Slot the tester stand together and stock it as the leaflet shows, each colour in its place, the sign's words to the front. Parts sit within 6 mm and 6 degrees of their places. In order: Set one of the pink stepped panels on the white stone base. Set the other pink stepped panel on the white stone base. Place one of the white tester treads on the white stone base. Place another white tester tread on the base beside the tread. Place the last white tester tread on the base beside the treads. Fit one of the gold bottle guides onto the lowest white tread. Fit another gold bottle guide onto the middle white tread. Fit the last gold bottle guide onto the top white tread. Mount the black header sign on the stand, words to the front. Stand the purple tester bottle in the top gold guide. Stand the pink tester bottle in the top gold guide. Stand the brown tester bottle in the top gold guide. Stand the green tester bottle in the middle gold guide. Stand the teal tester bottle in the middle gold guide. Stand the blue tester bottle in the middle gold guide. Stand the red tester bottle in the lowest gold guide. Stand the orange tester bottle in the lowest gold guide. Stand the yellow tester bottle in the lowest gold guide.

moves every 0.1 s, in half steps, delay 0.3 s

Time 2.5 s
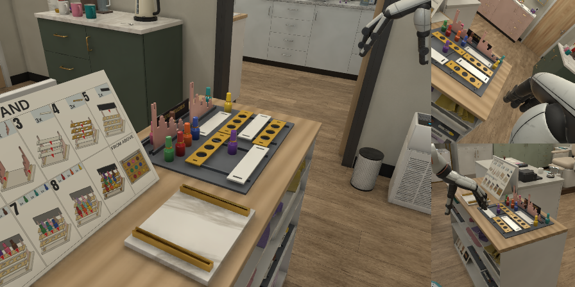C529 R631556500499600500411499545136t521485675i530648677m506649678r482650673l460647646e677467391

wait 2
Ri501500500m501500500r500485502l500497502
Ri503500500m502500500r501441491l502469509
Rm503500500r502416458l509424494
Ri503501500r503428424l511413455
Rr501466433l506444432
Rr501493463l502483451
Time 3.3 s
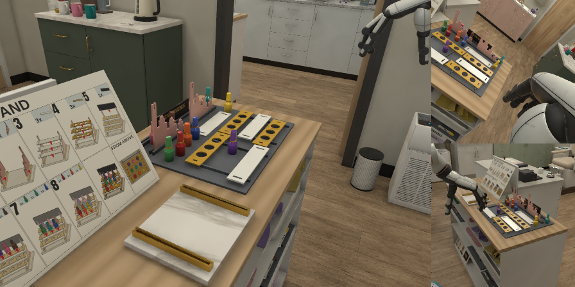C529 R631557500499600500411499545136t521485675i532648677m507649678r483610671l461628653e677467391

Rr501500491l501500480
Ri500499500r501500497l501501493
R498500500t500506502i500494501m500494500
R495500503t500511502i500489501m500488500
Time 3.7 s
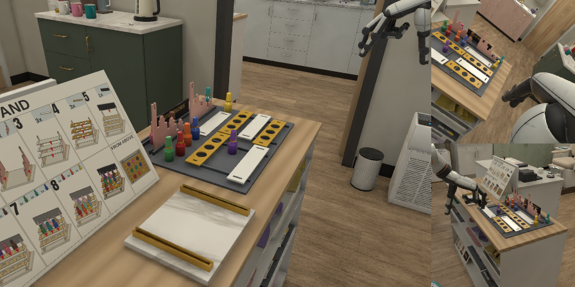C529 R631556500499600500411499545136t521484675i534648677m509649678r485557596l469554591e677467391

R493498503t500511501i500492499m500488500
Rt500511500i500496498m500488500
Rt500509499i500495498m500488500
Rt500511500i500490500m500488500
